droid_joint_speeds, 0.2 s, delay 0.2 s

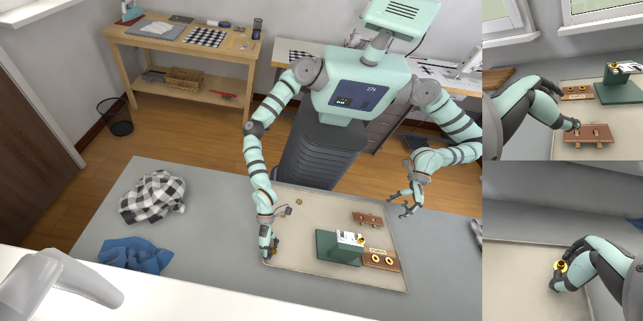R joints 46 39 -39 65 54 -36 72, 668 -235 765, 22 54 -81, 93 -38 0, 14, tips 14 21 91, 14 58 92, 5 36 62. L joints 36 66 -44 133 43 -75 132, 471 175 895, 24 -53 -81, -92 -39 -2, 36, tips 12 -6 105, 13 -73 106, 5 -37 63. Torso joints 226. Base. Camera 947 -377 1558, -65 -4 -76, -16 98 9

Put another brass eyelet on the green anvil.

[0.00, 0.01, 0.00, 0.02, 0.00, -0.01, 0.01, 0.89, 0.000, 0.000, 0.000, 0.001, -0.002, -0.002, 0.000, 0.000, 0.000, 0.09, -0.03, -0.37, -0.31, -0.10, 0.71, -0.80, 0.54, 0.000, 0.000, 0.000, 0.000, 0.000, 0.000, 0.000, 0.000, 0.000, -0.003, 0.000, 0.000, 0.00]
